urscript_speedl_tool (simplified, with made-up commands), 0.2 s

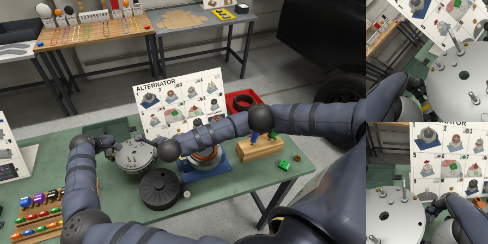R -145 698 499, -44 90 3, 20 7 98, 36, tips 10 21 124, 22 73 126, 7 72 125, -10 41 65, -21 40 58. L -316 699 507, -1 100 0, -5 0 -100, 21, tips 16 -28 124, 24 -64 125, 3 -64 125, -10 -43 56, -22 -42 51. Base. Camera 804, -3 71 70, 100 4 0

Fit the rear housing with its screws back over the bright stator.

right: speedl(in_tool([0.000, 0.000, 0.000, 0.00, 0.00, 0.00]), a=5)
right: rq_move(160)
right: set_thumb([0.000, 0.000, 0.000])
right: set_index([0.000, 0.000, 0.000])
right: set_middle([0.000, 0.000, 0.000])
right: set_ring([0.000, 0.000, 0.000])
right: set_little([0.000, 0.000, 0.000])
left: speedl(in_tool([0.000, 0.000, 0.000, 0.00, 0.00, 0.00]), a=5)
left: rq_move(238)
left: set_thumb([0.000, 0.000, 0.000])
left: set_index([0.000, 0.000, 0.000])
left: set_middle([0.000, 0.000, 0.000])
left: set_ring([0.000, 0.000, 0.000])
left: set_little([0.000, 0.000, 0.000])
set_base([0.000, 0.000, 0.00])
